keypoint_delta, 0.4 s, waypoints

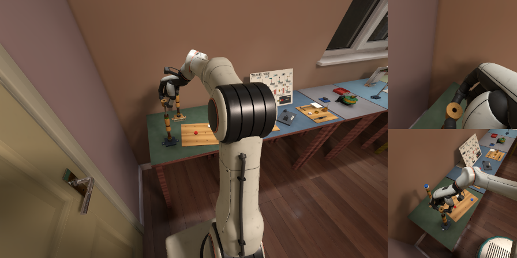R -159 438 676, -32 93 -19, -53 0 85, 13, tips 24 42 154, 25 89 156, 9 64 90, -15 60 80, -31 60 72. Camera 738, 0 67 74, 100 0 0

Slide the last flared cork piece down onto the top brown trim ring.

R500509499492501512506501489t501505498i501495498m500500500r500500500l501500500
